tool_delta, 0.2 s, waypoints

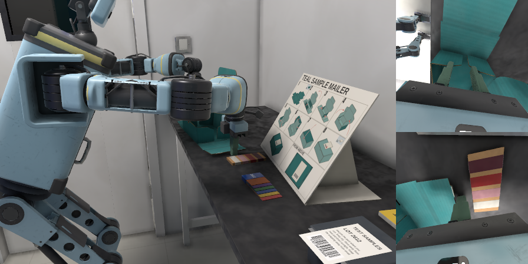R 107 389 1000, -2 100 6, 31 7 -95, 0. L -21 328 1365, 5 98 -21, 96 1 29, 41. Base. Camera 1235, -1 30 95, 100 5 0

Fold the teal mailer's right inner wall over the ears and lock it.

R501493493510501500501 L502500507502501500501 B500500500
